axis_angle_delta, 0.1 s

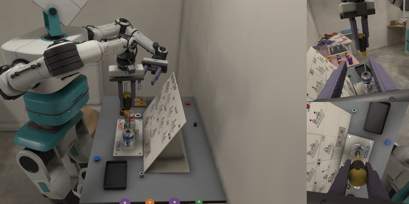R 371 -9 250, 0 0 -100, -90 -44 0, 32. L 389 182 267, 0 -99 -13, -100 0 0, 52. Base. Camera 723 -858 840, -23 81 -53, 96 29 3

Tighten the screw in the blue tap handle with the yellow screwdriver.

right position: 0.0 0.0 -0.2; rotation: -0.06 -0.26 -0.96 0.3; gripper: 0.0
left position: 0.0 0.0 0.0; rotation: -0.52 -0.40 -0.76 0.1
base: 0.0 0.0 0.0
